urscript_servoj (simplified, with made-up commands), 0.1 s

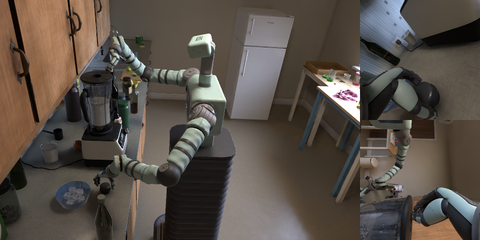R joints 71 38 -13 87 135 -91 -42, 489 -61 527, 47 61 -64, -48 78 39, 3, tips 13 31 104, 18 47 105, 4 47 105. L joints 36 63 -58 102 56 -48 50, 470 265 43, 0 0 -100, -94 34 0, 67, tips 13 0 104, 18 -79 105, 4 -79 106. Torso joints 411. Base. Camera 212 1310 1036, -7 -86 -50, -100 4 7
right: servoj([1.2323, 0.6719, -0.2202, 1.5261, 2.3553, -1.5835, -0.7253])
right: rq_move(244)
right: set_thumb([0.013, 0.031, 0.104])
right: set_index([0.018, 0.047, 0.105])
right: set_middle([0.004, 0.047, 0.105])
left: servoj([0.6305, 1.1014, -1.0180, 1.7742, 0.9810, -0.8400, 0.8674])
left: rq_move(43)
left: set_thumb([0.013, 0.000, 0.104])
left: set_index([0.018, -0.079, 0.105])
left: set_middle([0.004, -0.079, 0.106])
set_torso([0.411])
set_base([0.000, 0.000, 0.0000])

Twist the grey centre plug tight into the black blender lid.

right: set_thumb([0.013, 0.031, 0.105])
right: set_middle([0.004, 0.048, 0.105])
left: servoj([0.6177, 1.0840, -1.0196, 1.7550, 0.9572, -0.8253, 0.8636])
left: rq_move(42)
left: set_thumb([0.013, 0.001, 0.105])
left: set_middle([0.004, -0.080, 0.106])
set_base([0.000, 0.000, -0.0001])
